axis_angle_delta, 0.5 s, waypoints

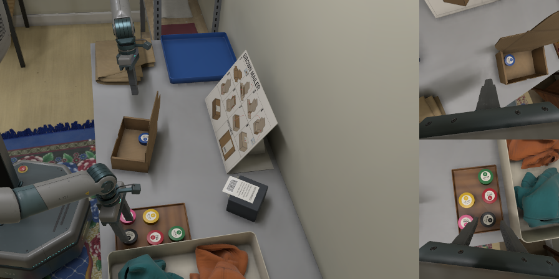R 615 -389 856, 23 1 -97, 1 -100 0, 64. L 523 193 911, 18 -26 -95, -2 -97 26, 0. Base. Camera 837 -1083 2092, 0 67 -74, 99 9 9

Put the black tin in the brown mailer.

right position: 0.8 0.2 -4.8; rotation: -0.98 -0.14 -0.16 0.2
left position: 0.0 0.0 0.0
base: 0.0 0.0 0.0
